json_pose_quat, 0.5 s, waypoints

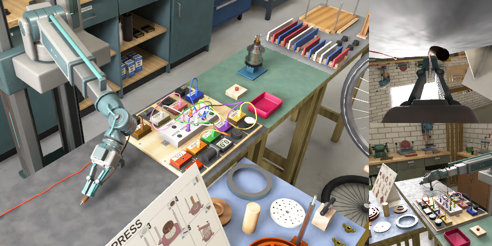R 669 -309 45, 24 -82 -52, 97 25 4, 5. Camera 1369 -743 960, -49 60 -63, 75 66 5
{"arm": {"position": [0.669, -0.309, 0.045], "rotation": [0.398, 0.542, 0.685, -0.282], "gripper": 0.005}}

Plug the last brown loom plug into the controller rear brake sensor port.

{"arm": {"position": [0.688, -0.196, 0.163], "rotation": [0.333, 0.727, 0.576, -0.170], "gripper": 0.000}}
